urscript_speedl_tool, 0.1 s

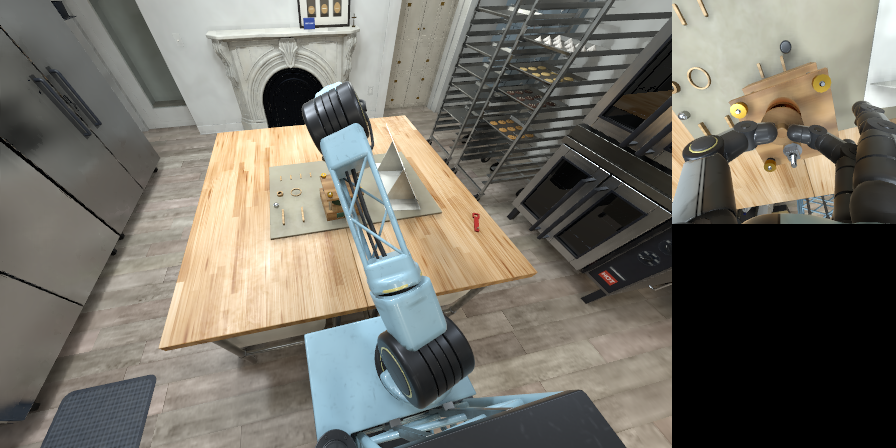R 16 661 898, -1 100 0, 99 1 -14, 11, tips 0 -20 157, 30 97 176, 0 14 159, -30 97 176. Base. Camera 1791, 0 77 64, 100 0 0

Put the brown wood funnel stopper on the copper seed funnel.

speedl(in_tool([0.010, -0.002, 0.061, 0.00, 0.00, 0.00]), a=5)
rq_move(255)
set_thumb([0.000, 0.000, 0.000])
set_index([0.000, 0.000, 0.000])
set_middle([0.000, 0.000, 0.000])
set_ring([0.000, 0.000, 0.000])
set_base([0.000, 0.000, 0.00])
